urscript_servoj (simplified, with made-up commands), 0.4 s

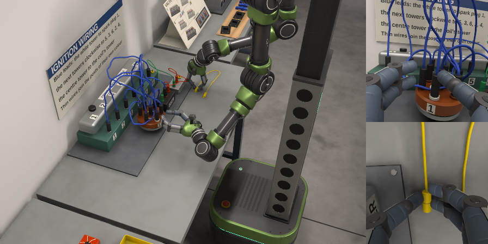R joints -31 -10 89 157 47 38, 401 -60 9, -4 0 -100, -100 -7 4, 6, tips 0 -13 145, 12 10 147, -12 11 147. L joints 62 -11 64 85 -109 -43, 395 318 136, 98 -10 16, -10 -99 0, 28, tips 0 23 146, 12 -22 147, -12 -22 147. Torso joints 798. Base. Camera -205 1598 1420, 28 -68 -68, -93 -38 0
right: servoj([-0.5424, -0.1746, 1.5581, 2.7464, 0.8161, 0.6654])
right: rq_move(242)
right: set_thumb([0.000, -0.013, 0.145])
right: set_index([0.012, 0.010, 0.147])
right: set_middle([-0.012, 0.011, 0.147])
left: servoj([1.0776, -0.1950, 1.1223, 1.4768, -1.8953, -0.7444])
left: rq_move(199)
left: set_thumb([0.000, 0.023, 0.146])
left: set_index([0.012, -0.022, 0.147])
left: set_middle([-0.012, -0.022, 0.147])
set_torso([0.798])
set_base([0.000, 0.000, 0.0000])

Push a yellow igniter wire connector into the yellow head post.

right: servoj([-0.5411, -0.1776, 1.5697, 2.7530, 0.8279, 0.6563])
right: rq_move(255)
right: set_thumb([0.000, -0.005, 0.142])
right: set_index([0.012, 0.004, 0.144])
right: set_middle([-0.012, 0.003, 0.144])
left: servoj([1.0774, -0.1954, 1.1233, 1.4771, -1.8951, -0.7438])
left: rq_move(200)
left: set_index([0.012, -0.021, 0.146])
set_base([0.000, 0.000, -0.0001])
